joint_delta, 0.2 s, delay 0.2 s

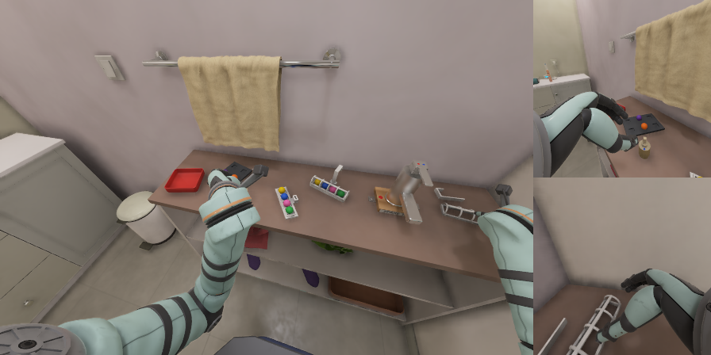R joints 31 33 6 92 15 -97 145, 607 -496 57, 72 -11 -69, -16 -99 -1, 78, tips 13 -6 104, 18 85 105, 4 85 105. L joints 34 0 -17 141 7 -147 134, 469 210 194, 71 -6 -70, -23 -96 -16, 30, tips 12 -18 104, 18 -60 105, 3 -60 105. Torso joints 181. Base. Camera 186 23 520, 67 23 -70, 27 -96 -6

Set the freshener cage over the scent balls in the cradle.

R501499497494495506502500t500500500i500500500m500500500 L499501500501500501499499t500500500i500501500m500500500 B500500500
